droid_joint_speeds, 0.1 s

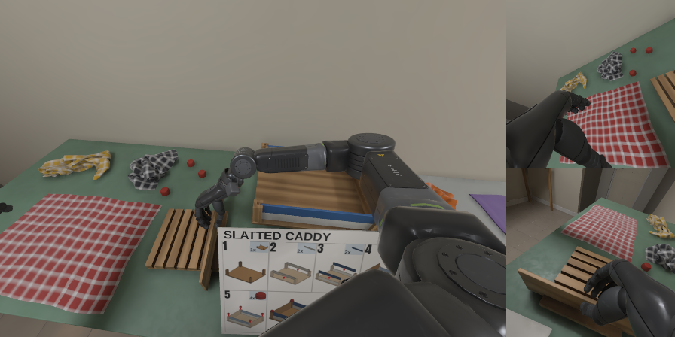R joints 71 42 -89 105 97 -48 -1, 369 -38 110, -35 14 -93, 46 89 -3, 15, tips 15 32 125, 22 62 125, 4 61 125, -12 63 122, -28 64 109. L joints 76 82 -55 123 81 -76 31, 401 339 313, 0 0 -100, -98 17 0, 96, tips 15 12 123, 21 -106 124, 4 -106 125, -13 -107 122, -28 -104 102. Torso joints 392. Base. Head -25 45. Camera 65 -33 627, 64 -30 -71, -42 -91 0

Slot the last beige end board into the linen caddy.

[-0.05, -0.01, -0.02, -0.02, -0.04, 0.04, -0.02, 0.85, 0.000, 0.000, 0.000, 0.000, 0.000, 0.000, 0.000, 0.000, 0.000, 0.000, 0.000, 0.000, 0.000, 0.000, 0.000, 0.00, 0.00, 0.00, 0.00, 0.00, 0.00, 0.00, 0.00, 0.000, 0.000, 0.000, 0.000, 0.000, 0.000, 0.000, 0.000, 0.000, 0.000, 0.000, 0.000, 0.000, 0.000, 0.000, 0.000, 0.000, 0.000, 0.00, 0.00, 0.00]
